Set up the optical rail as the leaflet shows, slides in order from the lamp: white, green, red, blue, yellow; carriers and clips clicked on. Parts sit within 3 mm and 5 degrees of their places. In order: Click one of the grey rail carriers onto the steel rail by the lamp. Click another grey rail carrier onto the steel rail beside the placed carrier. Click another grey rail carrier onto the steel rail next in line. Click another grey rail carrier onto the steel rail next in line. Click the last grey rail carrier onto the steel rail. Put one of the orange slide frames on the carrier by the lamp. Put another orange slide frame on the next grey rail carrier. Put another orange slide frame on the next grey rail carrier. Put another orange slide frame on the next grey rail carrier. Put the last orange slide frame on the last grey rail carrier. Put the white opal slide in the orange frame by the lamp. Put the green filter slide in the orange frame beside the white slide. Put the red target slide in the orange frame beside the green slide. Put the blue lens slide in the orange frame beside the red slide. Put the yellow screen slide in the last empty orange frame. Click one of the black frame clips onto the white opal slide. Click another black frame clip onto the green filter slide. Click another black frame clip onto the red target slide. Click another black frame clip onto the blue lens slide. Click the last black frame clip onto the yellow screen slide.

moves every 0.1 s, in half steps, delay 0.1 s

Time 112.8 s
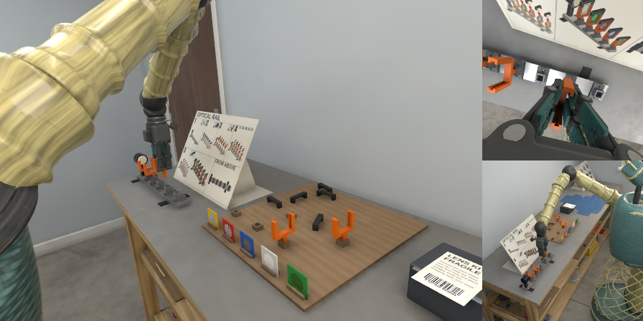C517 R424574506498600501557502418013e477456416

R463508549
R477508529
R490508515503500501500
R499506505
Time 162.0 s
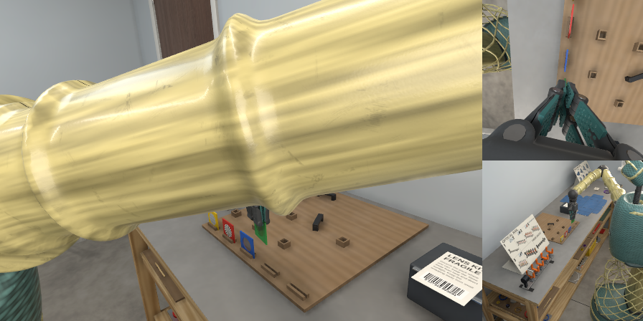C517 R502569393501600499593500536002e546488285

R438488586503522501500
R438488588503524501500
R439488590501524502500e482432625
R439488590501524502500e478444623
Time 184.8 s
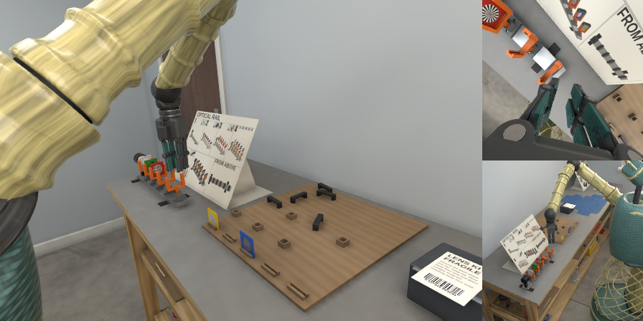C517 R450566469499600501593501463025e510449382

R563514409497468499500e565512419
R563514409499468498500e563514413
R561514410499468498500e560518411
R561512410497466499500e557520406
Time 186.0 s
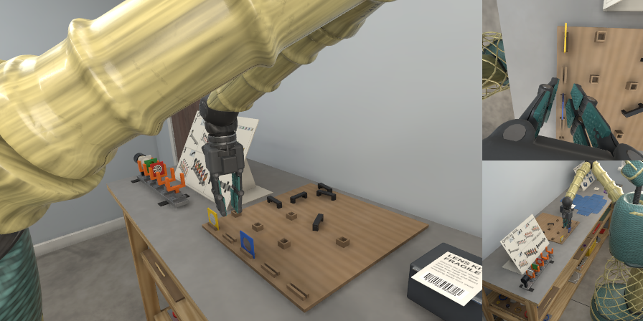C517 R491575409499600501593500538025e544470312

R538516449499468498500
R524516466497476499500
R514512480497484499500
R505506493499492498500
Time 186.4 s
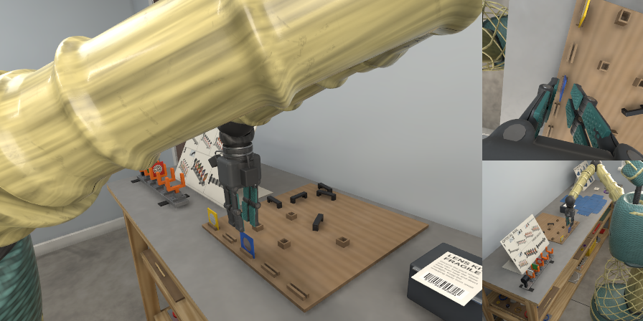C517 R497579401499600500584500555025e546477299

hold
hold
hold
hold
R501500502
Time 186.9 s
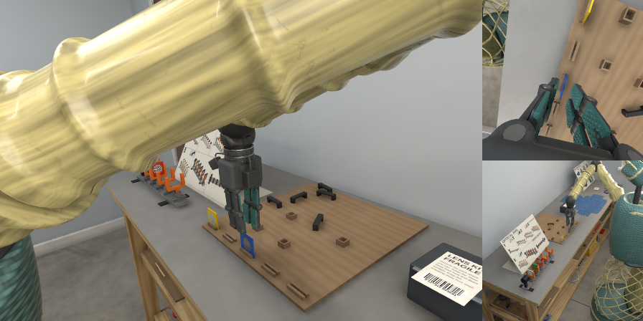C517 R497579400500600500583500555025e546478299

hold
hold
hold
R499510503
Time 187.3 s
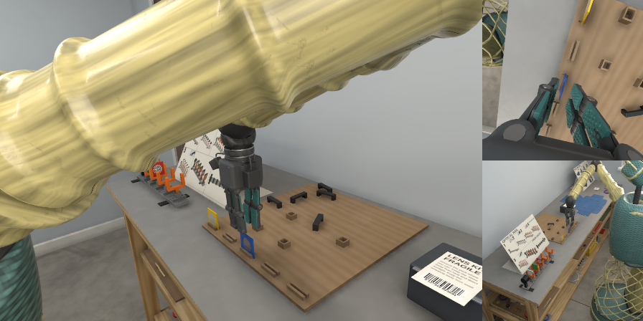C517 R497579400500600500583500555025e546477299

R499520505
R499528505
R499530503
R498524501
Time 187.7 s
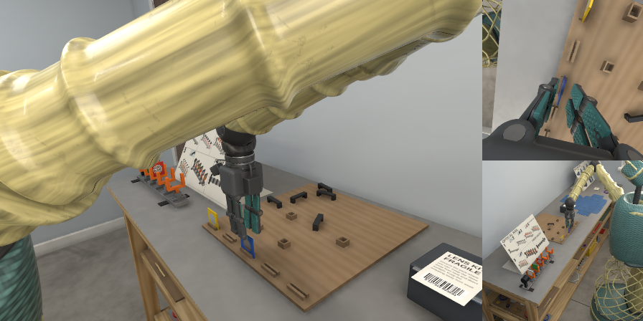C517 R497585401500600500583500555025e546478303

R498514501
hold
hold
R500498500500500500475
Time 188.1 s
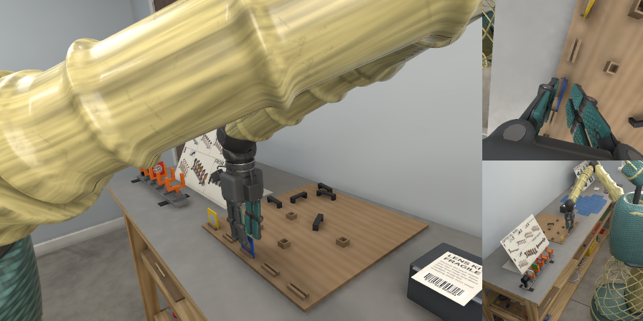C517 R497587401500600500583500555025e547478304

R500500500
Re502506499
hold
hold
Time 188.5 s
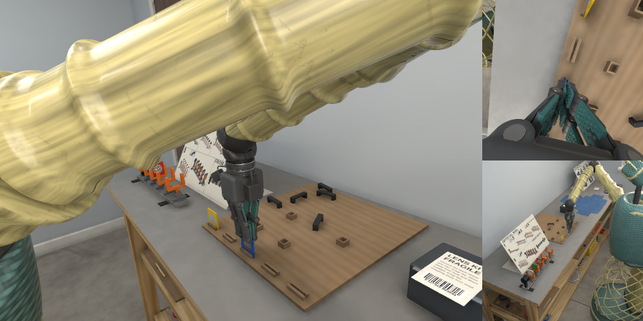C517 R497587401500600500583500555002e547479304

hold
R498490501
R498476501
R498458501
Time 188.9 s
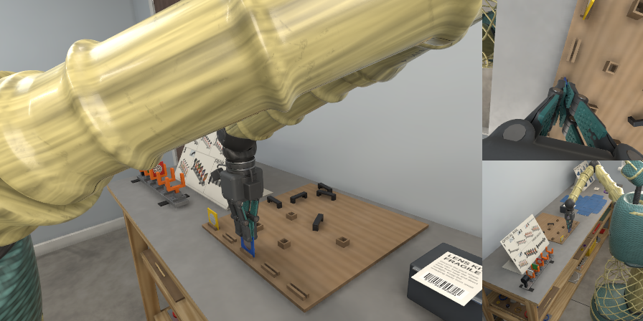C517 R497585401500600500583500555002e546478303

R494444506500502500500e491482489
R481436527497512499500e489464520
R467436551497522499500
R451450572500528500500
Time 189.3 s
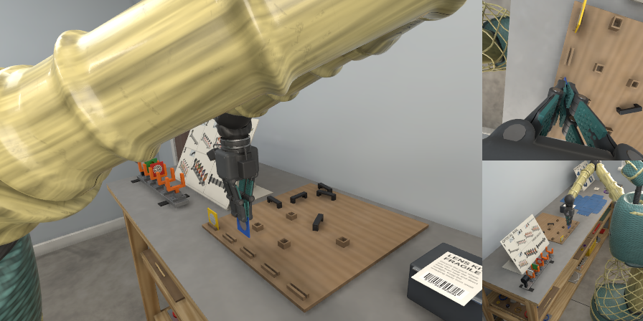C517 R493571407500600500588500548002e543470307

R442464579500532500500
R441476582500536500500e468444610
R443484585501536502500e467458608
R441488586501536502500e462460607
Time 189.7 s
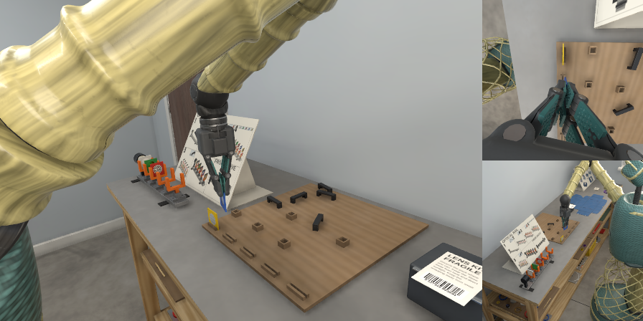C517 R481565425500600499597500523002e536456332

R438488586503536501500e455464604
R438490586503536501500e452468601
R439490587503536501500e448472599
R441492586501536502500e445478593
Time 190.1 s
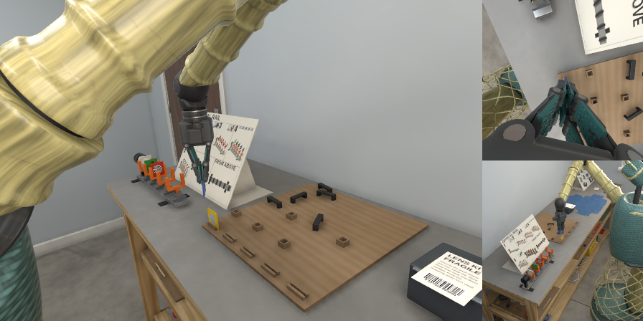C517 R467563444500600499600500496002e524448355

R441490586501536502500e441480591
R441490586502536499500e441484586
R439490587502536499500e437488584
R439490587503536501500e435490581
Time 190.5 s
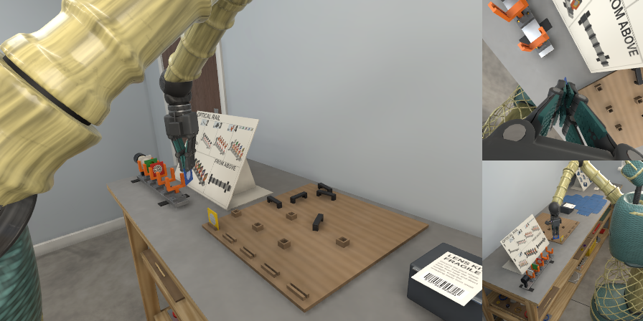C517 R454560463500600499595500469002e511445376

R442490588503536501500e434492574
R441490586502536499500e431496574
R441492586500536500500e429500573
R445494584502536499500e430502567
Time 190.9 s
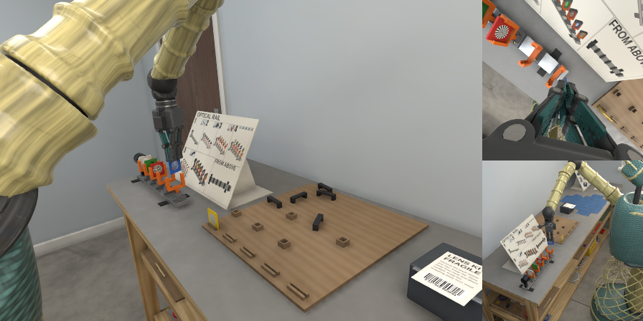C517 R440558483500600499583499444002e495444393

R450498577503536501500
R458500563503536501500
R468504548502534499500
R479506532502528499500
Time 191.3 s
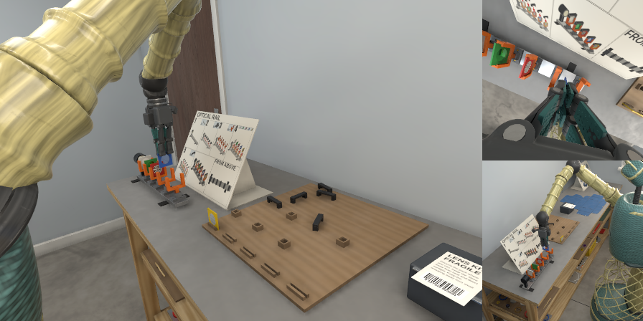C517 R431558497500600500565500424002e481444404

R489508518503518501500e486504512
R499506505501508502500
R502504499500502500500
R500500500
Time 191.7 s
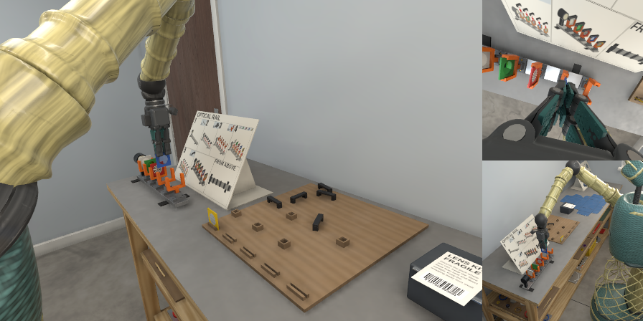C517 R429560499500600500558500419002e479445406

hold
hold
hold
hold
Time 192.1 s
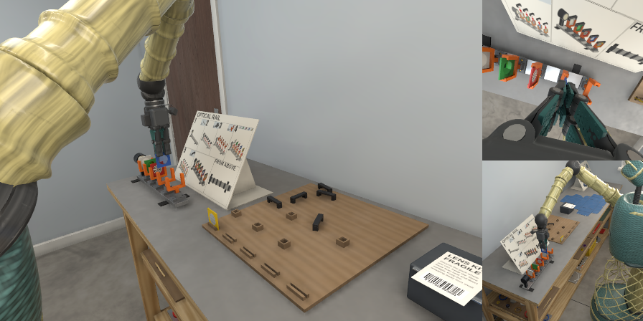C517 R429560499500600500558500419002e479445406

hold
hold
R499500498
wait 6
R501504502496502509500
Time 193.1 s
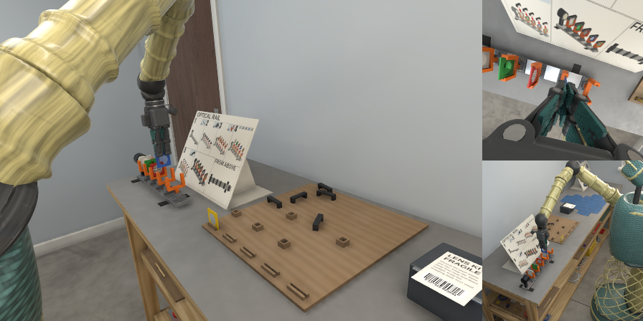C517 R429560499500600500558500419002e479445406

R504510502493502516500
R509514504489500518500
R509514504488500516500
R504512502494500510500
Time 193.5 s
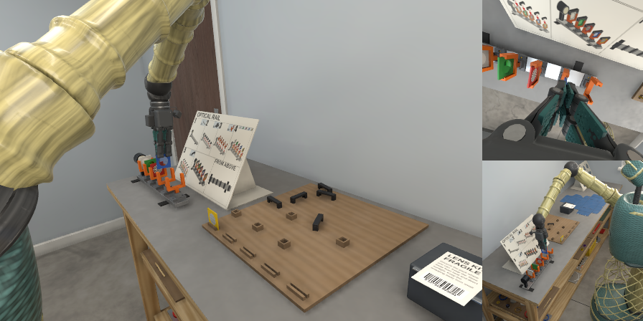C517 R431562500489599494558501418002e487453407

R498508501498500504500
R501504502
R502502503502500499500
R500502500505500493500
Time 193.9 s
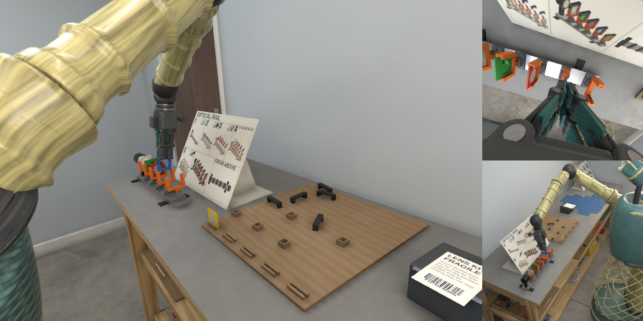C517 R431563500487599492558501418002e488455408

R494502494510500485500e476472495
R489502493513500483500e467464494
R489504493512500484500
R495506496506500490500
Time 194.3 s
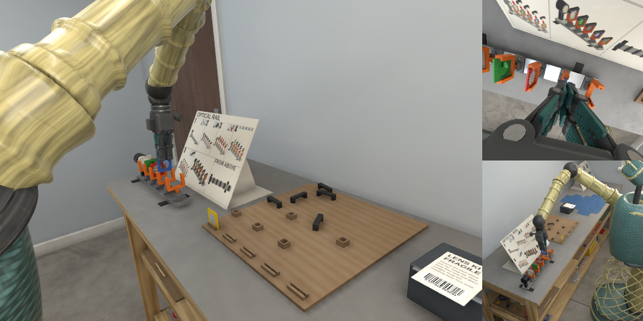C517 R430564499496600500558502418002e481448407

R499506498
hold
hold
hold
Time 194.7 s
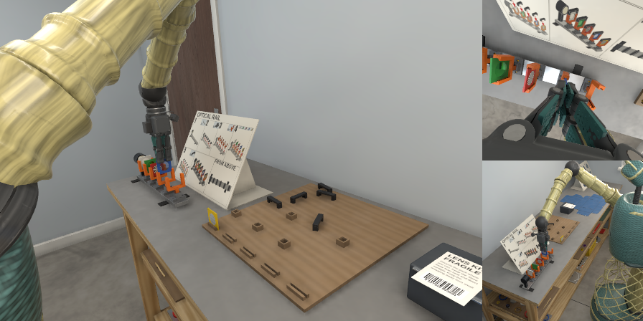C517 R429565499499600501558501418002e479447407

R498512501
R500524500
R500530500
R499526498
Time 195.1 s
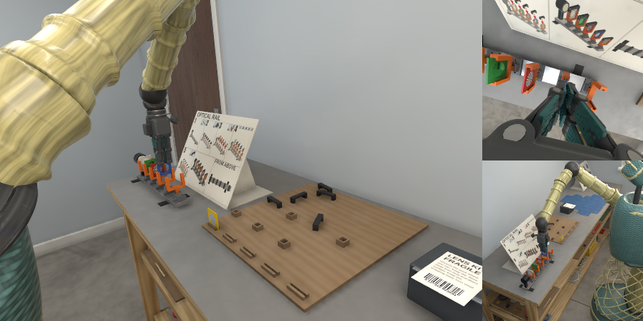C517 R429569499499600501558501418002e479448409

R499520498e504512507
R500514500
R500508500
hold
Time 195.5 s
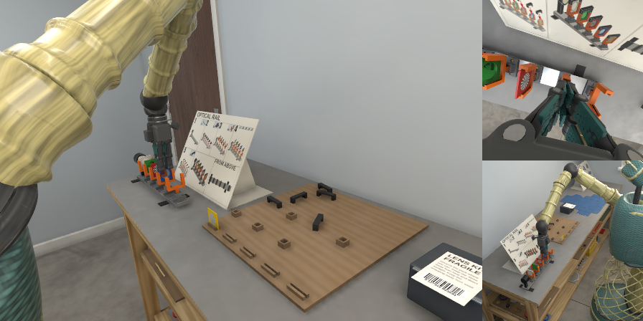C517 R429573499499600501558501418002e479450410

hold
R500502500
R500500500500500500514
hold
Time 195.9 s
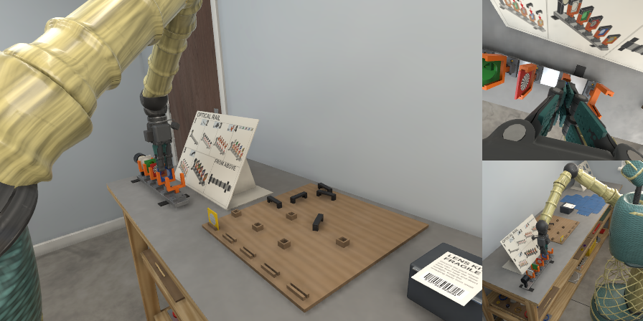C517 R429572499499600501558501418002e479450410

hold
hold
hold
hold
R501482497
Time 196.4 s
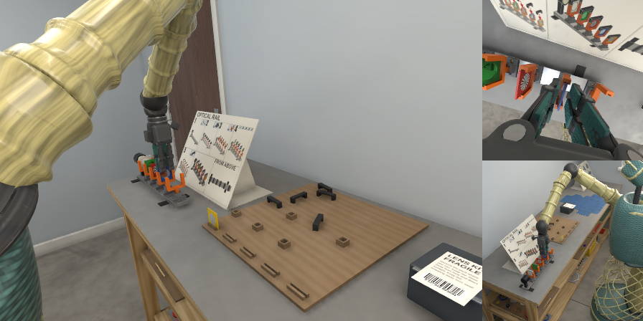C517 R429573499500600501558501418020e479450410

R501464495500498500505
R512458481500488500500
R523464468500478500500e541486463
R534478455500472500500
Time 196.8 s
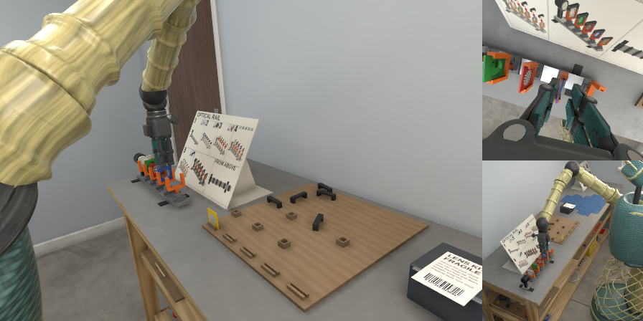C517 R431566496500600501563501422025e483446404

R538490446498466501500
R539498443498464501500
R539504443500464500500e558506456
R540508445500464500500e558510456
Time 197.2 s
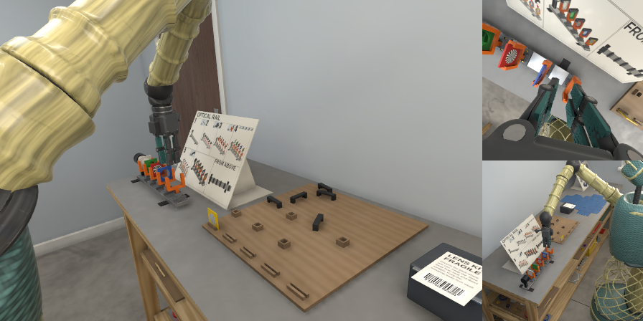C517 R439564484499600501580502440025e495445394

R541512442497464499500e554510458
R539512443497464499500e550510458
R537512444500464500500e549512456
R538512446500466500500e549514453
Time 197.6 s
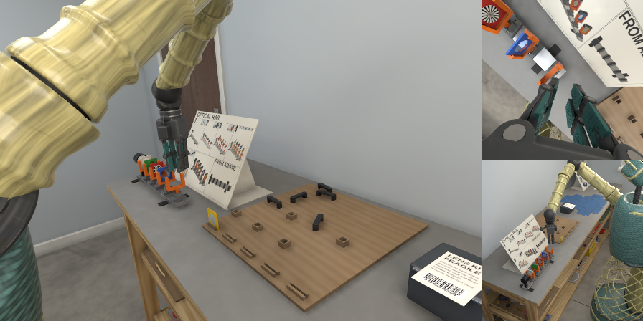C517 R448566472499600501594501465025e507447384

R540514445499466498500e548514454
R538514446497464499500
R538514446498464501500
R538514446500466500500
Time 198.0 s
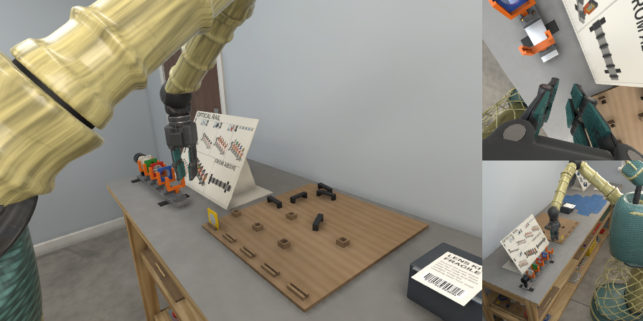C517 R457569460499600500600501492025e518451373

R539514443499464498500e544520447
R537514444499464498500
R538516446500464500500
R538518449500464500500
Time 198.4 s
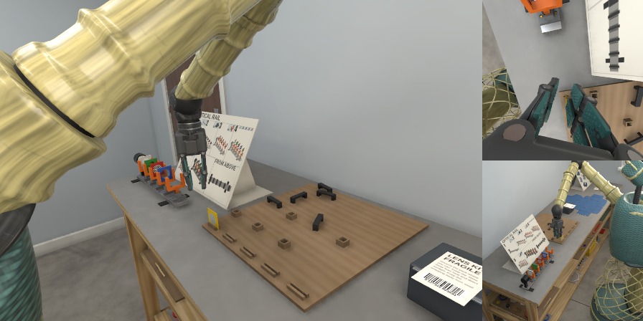C517 R466573447500600500598500520025e527455360

R532518452499466498500e535524452
R527516459499464498500
R522516469500466500500
R514512480498474501500
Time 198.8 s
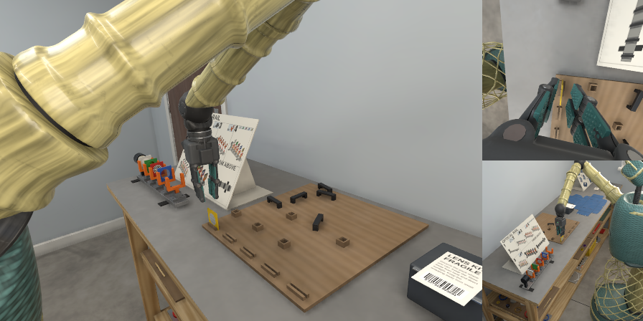C517 R473577437500600501589500546025e534460351

R506510490497484499500
R501506497499492498500
hold
hold
